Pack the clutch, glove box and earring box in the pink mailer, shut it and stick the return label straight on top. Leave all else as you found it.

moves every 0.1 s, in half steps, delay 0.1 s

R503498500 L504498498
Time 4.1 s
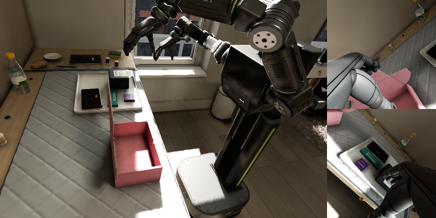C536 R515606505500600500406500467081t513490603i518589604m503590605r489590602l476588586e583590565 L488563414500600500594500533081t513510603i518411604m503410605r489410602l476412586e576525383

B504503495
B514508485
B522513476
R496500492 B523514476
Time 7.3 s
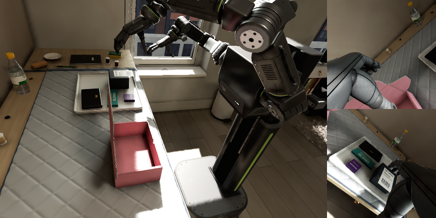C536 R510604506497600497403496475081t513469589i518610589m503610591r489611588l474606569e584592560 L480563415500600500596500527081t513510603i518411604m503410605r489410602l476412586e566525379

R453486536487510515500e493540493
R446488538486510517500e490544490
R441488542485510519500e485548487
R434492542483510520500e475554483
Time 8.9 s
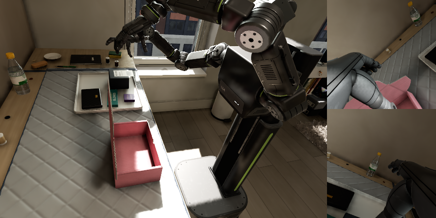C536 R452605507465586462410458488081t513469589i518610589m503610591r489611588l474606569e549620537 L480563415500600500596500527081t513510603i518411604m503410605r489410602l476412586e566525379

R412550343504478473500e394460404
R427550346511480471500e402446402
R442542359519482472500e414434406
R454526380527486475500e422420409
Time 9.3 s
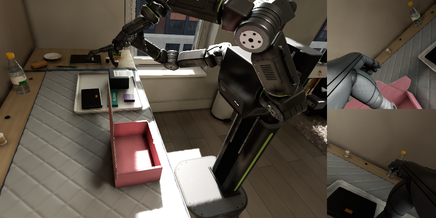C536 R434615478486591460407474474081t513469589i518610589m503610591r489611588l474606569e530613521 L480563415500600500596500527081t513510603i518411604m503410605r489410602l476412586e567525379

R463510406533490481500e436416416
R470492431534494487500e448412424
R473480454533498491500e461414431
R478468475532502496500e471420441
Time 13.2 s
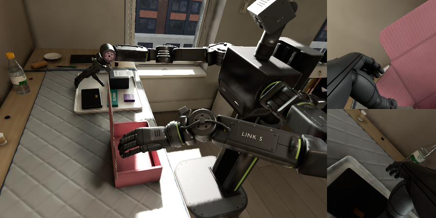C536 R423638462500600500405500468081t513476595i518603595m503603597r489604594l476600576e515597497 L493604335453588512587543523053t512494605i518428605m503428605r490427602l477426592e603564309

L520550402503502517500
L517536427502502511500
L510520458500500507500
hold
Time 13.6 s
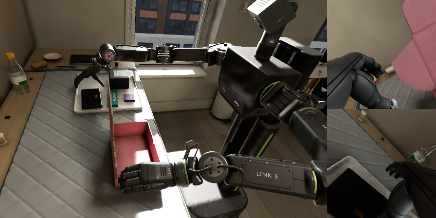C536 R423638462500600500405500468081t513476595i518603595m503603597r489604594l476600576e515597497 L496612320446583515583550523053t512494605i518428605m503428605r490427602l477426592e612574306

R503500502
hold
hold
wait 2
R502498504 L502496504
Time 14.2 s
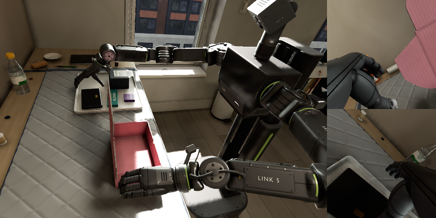C536 R423638462500600500405500468081t513476595i518603595m503603597r489604594l476600576e515597497 L496613317445582514582552523053t512494605i518428605m503428605r490427602l477426592e613575306

hold
L502496504
hold
hold
R502520501
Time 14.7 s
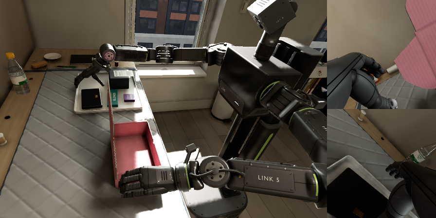C536 R423638463500600500405500468081t513476595i518603595m503603597r489604594l476600576e515597497 L496613318445582514582552523053t512494605i518428605m503428605r490427602l477426592e613575306

R502540501
R503558502
R503562502
R504556501
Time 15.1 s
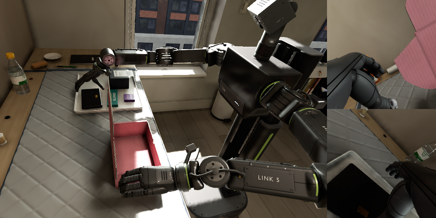C536 R423645463500600500405500468081t513476595i518603595m503603597r489604594l476600576e515599496 L496613318445582514582552523053t512494605i518428605m503428605r490427602l477426592e613575306

R504546501
R504538501
R503534502
R503522500
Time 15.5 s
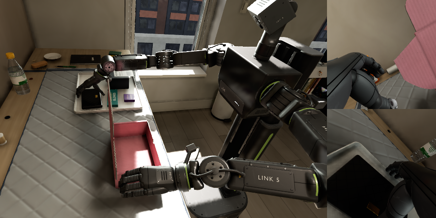C536 R423653463500600500405500468081t513476595i518603595m503603597r489604594l476600576e516603494 L496613318445582514582552523053t512494605i518428605m503428605r490427602l477426592e613575306

hold
R503500502
R503498502t500502502i500497502m500498502r500497502l501498502
Rt500508505i500492505m500492505r500492506l501493506
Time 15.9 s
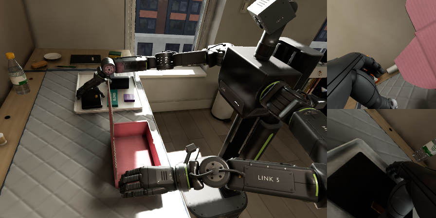C536 R423655462500600500405500468081t513476595i518603595m503603597r489603594l476600576e516604492 L496613318445582514582552523053t512494605i518428605m503428605r490427602l477426592e613575306

Rt500512507i500488508m500488508r500488507l501489509
Ri500489507m500488506r500488506l500490508
Rt500501501m500493503r500494503
Rt500507502i500493502m500500499r500499500l500498501
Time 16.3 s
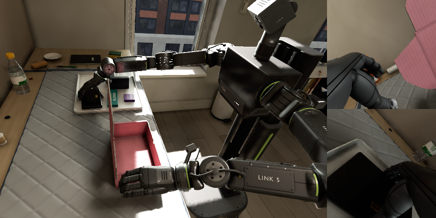C536 R423655462500600500405500468081t513482600i517595602m503593604r489592601l476589585e516604492 L496613318445582514582552523053t512494605i518428605m503428605r490427602l477426592e613575306

Rt500522505i500488503m500498499r500499500
Rt501533506i500484503m500495499r500498501
Rt501529505m500492501r500496501
Rt500531504i499479506m500486503r500494502l500498502
Rt500531503r500494502l500497502
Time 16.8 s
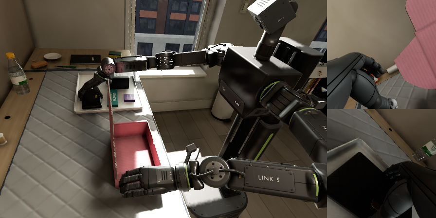C536 R423655463500600500405500468081t513488602i518591602m503591603r489592601l477588585e516604492 L496613318445582514582552523053t512494605i518428605m503428605r490427602l477426592e613575306

Rt500531502i500480505r500491502l500497502
hold
hold
R503478502t499525502i500483504m500491501r501495501
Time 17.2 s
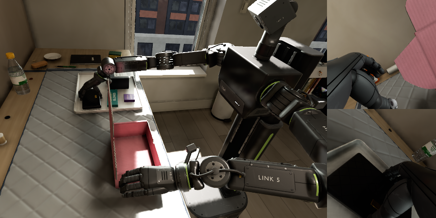C536 R423655462500600500405500468081t513491603i518590604m503589605r489589602l476585588e516604492 L496613318445582514582552523053t512494605i518428605m503428605r490427602l477426592e613575306

R504454501t498515502i500488504m500494502r501496501
R515430496t498507501i500492503m500495501e499480536
R532420489t498504500i500493502m500495501e505480552
R566430475500502500500t497504500i500491503e514492574
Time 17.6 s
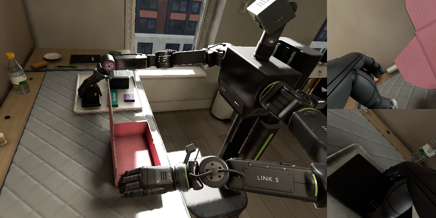C536 R423649462500600500405500468081t513490603i518592603m503590605r489590602l476584588e516602495 L496613318445582514583551523053t512494605i518428605m503428605r490427602l477426592e613575306

R596442460500504500500m501494501e523502579
R619456449i499494502m501495501e526508574
R627458445498504499500t498516503i499491503m501493501r500495501e522504559
R629460444498504499500t499530503i499484504m500489501r500493502e517496546
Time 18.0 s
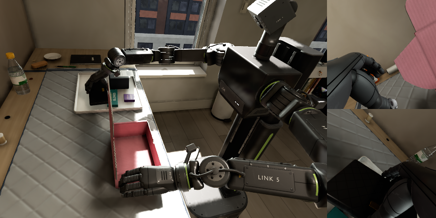C536 R437638456499600500405499470081t512488602i518590604m503589606r490589602l476584588e519601509 L496613318445582514582552523053t512494605i518428605m503428605r490427602l477426592e613575306

R629460441t500532503e508472535
R623464430500504497500t500535502i499482504m501487500r501493502l500498501e495454514
R612470417e482438490
R592480396m501486501e469434454
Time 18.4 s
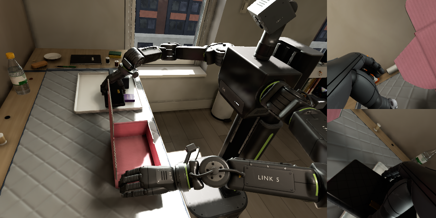C536 R459632445499600500404499472081t512490603i518589604m503588606r489588603l476584588e522598517 L496613318445582514582552523053t512494605i518428605m503428605r490427602l477426592e613575306

R572488380t499528502i499484504m501488501r500495501e463426428 L502498501
R557494369t499517502i499489503m501491501r500496501e461420399 Le497498500
R550496366t498510501i499492502m501493500r500497501e468414385
R548496365t498507501i499494502r501495501e477416372
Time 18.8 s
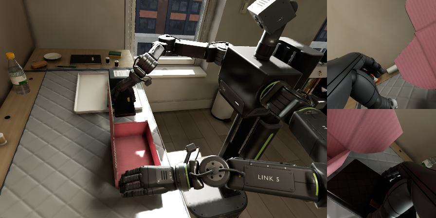C536 R472630429500600500404500473081t513491603i518589604m503589606r489589602l476583589e516586506 L496613318445582514582552523053t512494605i518428605m503428605r490427602l477426592e613575306

R547496367t497507501m501492501e490418364
R547496367t497507501e503434360
R546496368t496507501e514450358
R546496368e521478366
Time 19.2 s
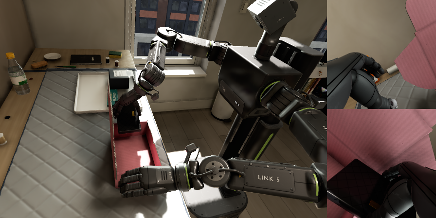C536 R481630402501600501404501473081t513489603i517591604m504590605r489589602l476583589e513572483 L496613318445582514582552523053t512494605i518428605m503428605r490427602l477426592e613575306

R544496374t496509501m501491501e526498372
R539496395
R529496423
R518498457
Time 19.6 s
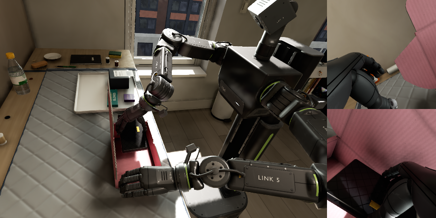C536 R488629379501600501404501473081t512489603i517590604m504589605r489589602l476583589e517569461 L496613318445582514582552523053t512494605i518428605m503428605r490427602l477426592e613575306

hold
Rt497508501r501494502
hold
Rt498507501
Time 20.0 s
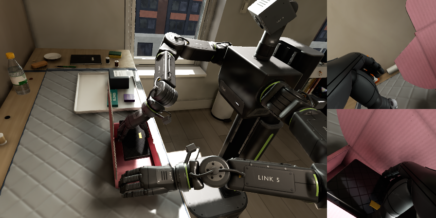C536 R490630373500600501404501473081t512489603i517590604m504589605r489589602l476583589e519570455 L496613318445582514582552523053t512494605i518428605m503428605r490427602l477426592e613575306

Rt498506501i500494502m500492501r500495501
hold
R500496503m500493501r500496501
R499496504t497510502m501492501
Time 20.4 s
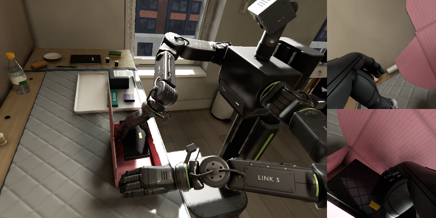C536 R490630373500600500404500473081t513488602i518590604m503589606r489589603l476583589e519570455 L496613318445582514582552523053t512494605i518428605m503428605r490427602l477426592e613575306

Rt497522503i499488503m501489501r501495501
Rt498533502i499483504m501486500r501493502
hold
hold
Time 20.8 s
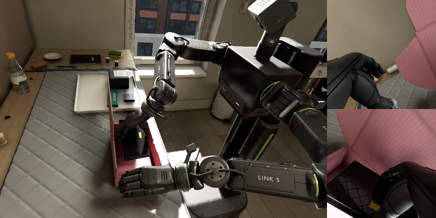C536 R490629374500600500404500473081t512488602i518588604m503588606r489589603l476583589e519570455 L496613318445582514582552523053t512494605i518428605m503428605r490427602l477426592e613575306

Rt499523503i499489503m501489501r500495501
R500508503497500500500t499512502i499494502m501492501r500496501
R500528503496500499500t499506501i499496502m501494501r500497500
R499552504491500499500t499506501
